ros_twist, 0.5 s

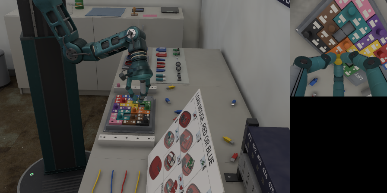R 334 342 96, 1 -2 -100, -100 -5 -1, 9, tips 0 -14 152, 11 6 152, -11 6 152. Base. Camera 1399 95 687, -85 22 -47, 24 97 0

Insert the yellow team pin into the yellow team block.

twist: {linear: {x: -0.107, y: -0.009, z: -0.032}, angular: {x: 0.04, y: 0.01, z: 0.13}}
gripper: {position: 0.000}
thumb: {thumb_x: 0.000, thumb_y: 0.000, thumb_z: 0.000}
index: {index_x: 0.000, index_y: 0.000, index_z: 0.000}
middle: {middle_x: 0.000, middle_y: 0.000, middle_z: 0.000}
cmd_vel: {linear: {x: 0.000, y: 0.000}, angular: {z: 0.000}}
